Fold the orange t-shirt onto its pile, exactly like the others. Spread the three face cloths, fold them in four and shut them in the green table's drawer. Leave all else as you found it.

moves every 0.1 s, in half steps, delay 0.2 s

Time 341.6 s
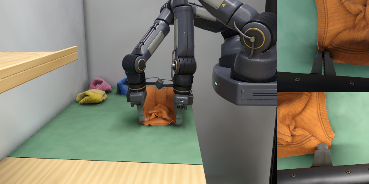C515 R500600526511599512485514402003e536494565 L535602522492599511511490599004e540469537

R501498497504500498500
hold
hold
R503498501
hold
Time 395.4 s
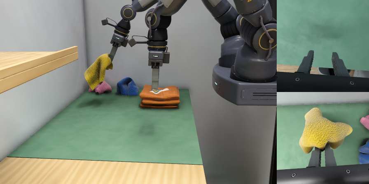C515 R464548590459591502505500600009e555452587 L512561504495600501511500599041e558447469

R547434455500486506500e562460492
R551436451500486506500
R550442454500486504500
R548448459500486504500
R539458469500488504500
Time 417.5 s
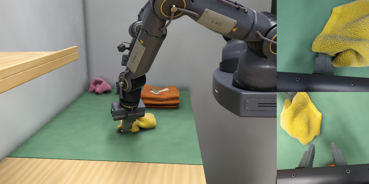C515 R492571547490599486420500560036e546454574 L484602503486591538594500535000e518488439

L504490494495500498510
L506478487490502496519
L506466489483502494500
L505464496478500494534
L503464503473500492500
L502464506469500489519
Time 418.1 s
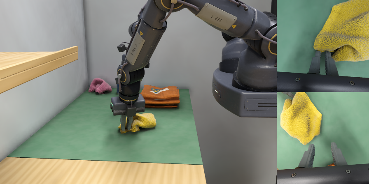C515 R492571547490599486420500560036e546454574 L485598501489595530594500534018e519483441

L503468507472500490500
L502474506477500492500
L502486504
L501494502495500498500
hold
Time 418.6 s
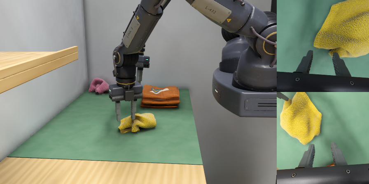C515 R492571547490599486420500560036e546454574 L485590502497600507594500534044e519475454

hold
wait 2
L500508496497492499497
L497520493495486498494
L495526493492484497500
L494528496492486497500
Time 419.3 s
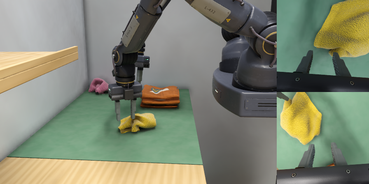C515 R492571547490599486420500560036e546454574 L485590502498600506593500536044e519475455

L495530498495490498500
L495530504
L497526508
L499522509
L500512504
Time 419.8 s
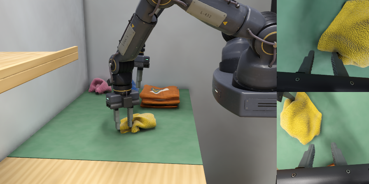C515 R492571547490599486420500560036e546454574 L483598501500600501589500546038e515481460

L501504502
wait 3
L503502501
hold
L503504501
hold
hold
L502502499500500500496
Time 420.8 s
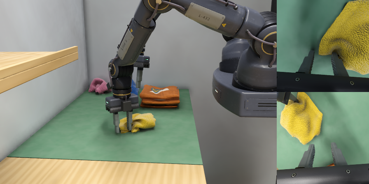C515 R492571547490599486420500560036e546454574 L482602503500600501589500546038e514484462

hold
L503504501498500501492
hold
L504502500501500502495
hold
L502504499498500501496
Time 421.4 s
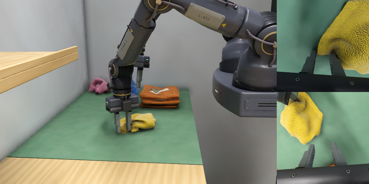C515 R492571547490599486420500560036e546454574 L482602503500600500589500545030e514484462

hold
L504504498500500500496
hold
L504502498500500500495
L504502498498500501500
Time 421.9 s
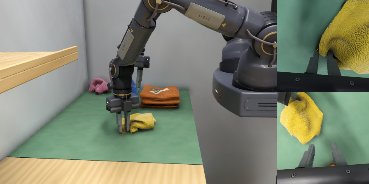C515 R492571547490599486420500560036e546454574 L483602503500600501589500546018e514484462

L502504499498500501496
hold
L504504498500500500497
hold
L504502498
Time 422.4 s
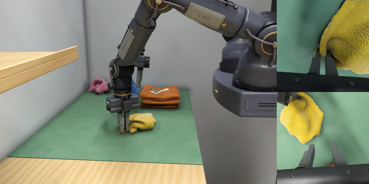C515 R492571547490599486420500560036e546454574 L483602503500600500589500546010e514484462

hold
L504504500
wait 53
R510498509499502503500 L504484500501500502500
R516498517497502503500 L507462501
R521496526497502503500 L509440505503498501500
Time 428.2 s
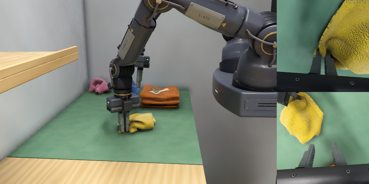C515 R492571547490599486420500560036e546454574 L483602503500600501589500546008e514483462

R523494530495502504500 L507428506503498503500
R526496533495502504500 L507424506503498503500
R526496533495502504500 L509420505503498503500
R526496528493502505500 L509422505505496502500
R528496526493504505500 L509424505505496502500
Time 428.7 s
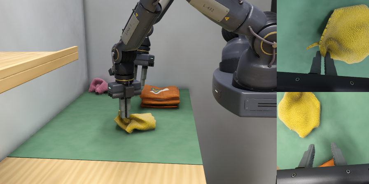C515 R497570554486598483421500562036e550451581 L484587504498600503588501547007e520472459

R528494521494504507500 L510428504505496502500
R529494518494504507500 L512428504503496501500
R530494516491504506500 L514432503503494501500
R532494515491504506500 L515430505503492503500
R534494514492504507500 L516432507505492502500
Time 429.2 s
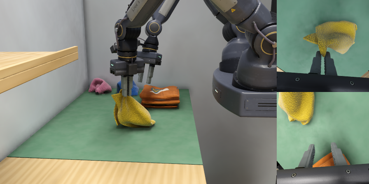C515 R504569560481596478423499564036e556448590 L487567505495600507586500550007e530460454

R535492512490502508500 L515430505505492502500
R534492510490502508500 L514432503503492503500
R533492508490502508500 L513430506503494503500e533476485
R535492507489502511500 L512424504503494501500
R537492507487500512500 L512420502503494501500
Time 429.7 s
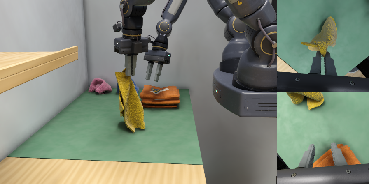C515 R512568564474592471425500566036e565447600 L490549507492599510583501556007e540451451

R538492504486500512500 L512420504503494503500
R538490502486500512500 L512422504503494503500
R531492502489500509500 L510434503503496501500
R525494503490500508500 L507448501
R513496501 L503472501
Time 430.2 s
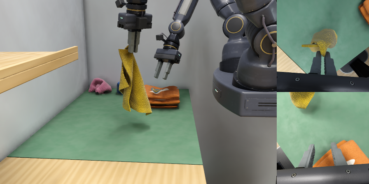C515 R521566565464585461426499567036e576451616 L493528508489599513579501561007e551444447

L502490499500498500500
R501498497
hold
hold
hold
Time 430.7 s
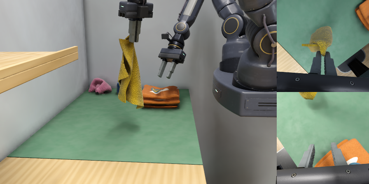C515 R524565566461582458426500567036e581454622 L494521508489599513578500562007e554442447

hold
R501500497
hold
hold
hold
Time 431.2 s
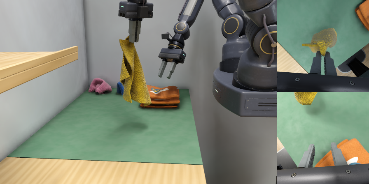C515 R524565566461582458426500567036e581454622 L494521508489599513578500562007e554442447

hold
hold
hold
hold
hold
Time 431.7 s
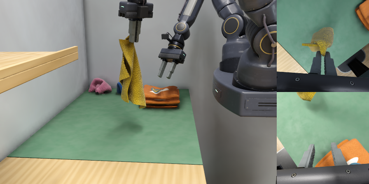C515 R524565566461582458426500567036e581454622 L494521508489599513578500562007e554442447

hold
hold
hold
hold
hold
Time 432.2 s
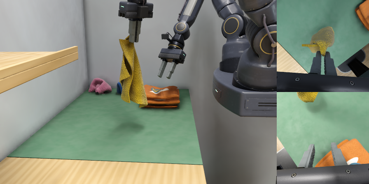C515 R524565566461582458426500567036e581454622 L494521508489599513578500562007e554442447

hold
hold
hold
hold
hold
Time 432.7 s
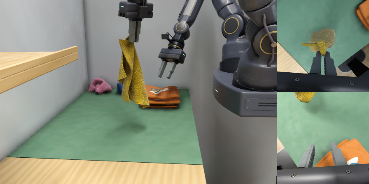C515 R524565566461582458426500567036e581454622 L494521508489599513578500562007e554442447

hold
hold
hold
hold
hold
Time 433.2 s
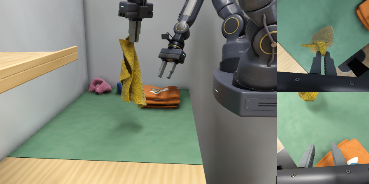C515 R524565566461582458426500567036e581454622 L494521508489599513578500562007e554442447

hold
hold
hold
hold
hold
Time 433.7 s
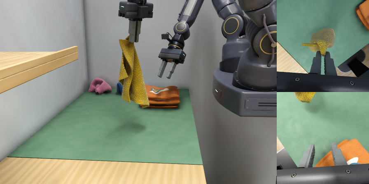C515 R524565566461582458426500567036e581454622 L494521508489599513579500562007e554442447

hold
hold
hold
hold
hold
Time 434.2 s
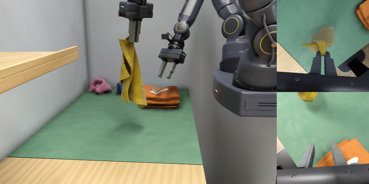C515 R524565566461582458426500567036e581454622 L494521508489599513578500562007e554442447

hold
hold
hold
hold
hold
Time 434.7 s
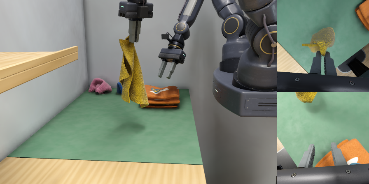C515 R524565566461582458426500567036e581454622 L494521508489599513578500562007e554442447

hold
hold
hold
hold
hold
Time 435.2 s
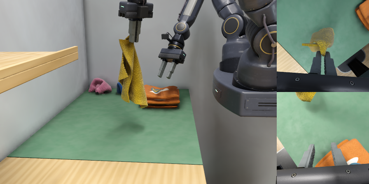C515 R524565566461582458426500567036e581454622 L494521508489599513578500562007e554442447

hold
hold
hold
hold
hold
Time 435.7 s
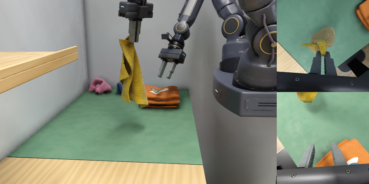C515 R524565566461582458426500567036e581454622 L494521508489599513578500562007e554442447

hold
R500498496500498500500 L501500497500494500500
R497496493500496500500 L498500496500486500500
R495496489502494499500 L496500495501480502500
R495498487 L496500495501478502500
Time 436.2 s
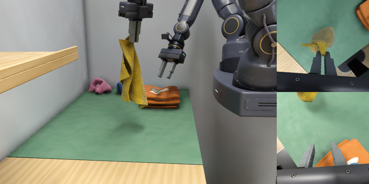C515 R524565565462582457425500567036e580454622 L494521508489599513578500563007e554442447

R495498487502494499500 L496500495500476500500
R493498488502494499500 L496500495500474500500
R492496486504494498500 L497502497500472500500
R491496484504494498500 L497502497502470499500
R491496484502492499500 L493502494502468499500
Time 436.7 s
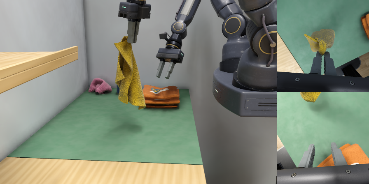C515 R522565562464583457422499563036e577453619 L492522507486599510563501578006e554442449

R491496484502492499500 L493500494501468502500
R491496484504492498500 L494500496501468502500
R491496482504492498503 L496500495500466500500
R490496480502492499500 L493502494500466500500
R490496480501492497500 L493502494500466500500
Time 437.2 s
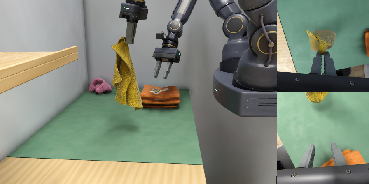C515 R519564558469584457418499557036e573451614 L490523506484598507538500593006e554441451

R491496482501492497500 L494502496500466500500
R491496482502492499500 L496502495500468500500
R495498489 L498502496500480500500
R498498496
L502498499
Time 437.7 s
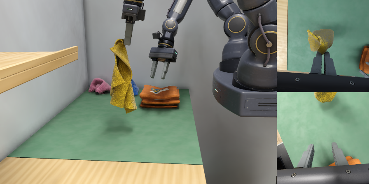C515 R516563554473586456414500551039e568451611 L488523505483599501507500600005e553441454

hold
hold
R498498494502496499500 L499498498501490502500
R492498486502494499500 L497500497501476502500
R490496480502492499500 L494502496500468500500
